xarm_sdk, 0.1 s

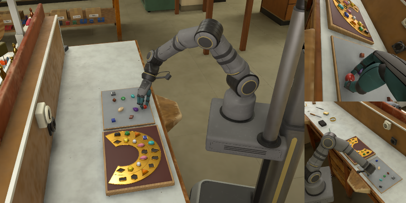R 466 37 13, 0 0 -100, 39 92 0, 9, tips 13 24 105, 13 55 106, 5 36 62. Base. Camera 155 1105 808, 20 -79 -57, -97 -23 -3
arm.set_servo_cartesian([466.2, 37.2, 13.0, 179.8, 0.1, 156.9])
arm.set_gripper_position(98)
arm.move_thumb(12.8, 23.6, 104.6)
arm.move_index(12.6, 54.6, 106.1)
arm.move_middle(4.8, 36.4, 62.1)
base.move(0.0, 0.0, 0.0)

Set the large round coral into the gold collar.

arm.set_servo_cartesian([466.2, 36.7, 12.0, 179.9, 0.1, 156.8])
arm.set_gripper_position(0)
arm.move_thumb(12.8, 27.6, 103.6)
arm.move_index(13.6, 47.6, 104.1)
arm.move_middle(5.2, 36.2, 61.9)
base.move(0.1, -0.1, 0.0)
